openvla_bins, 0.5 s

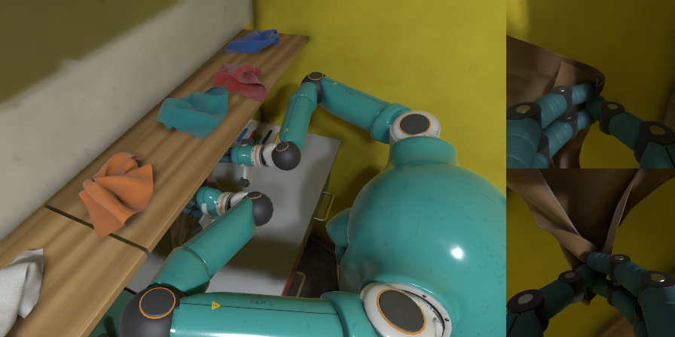R -116 -36 872, -85 -2 53, -53 -6 -85, 0, tips 0 -4 145, 12 6 147, -12 4 147. L -191 76 763, -84 -4 53, -33 -74 -59, 0, tips 0 5 145, 12 -6 147, -12 -1 146. Base. Camera 1659, -7 -70 -71

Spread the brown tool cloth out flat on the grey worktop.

128 128 128 128 128 128 0 128 128 128 128 128 128 128 128 128 128 128 128 128 128 128 0 128 128 128 128 128 128 128 128 128 128 128 128
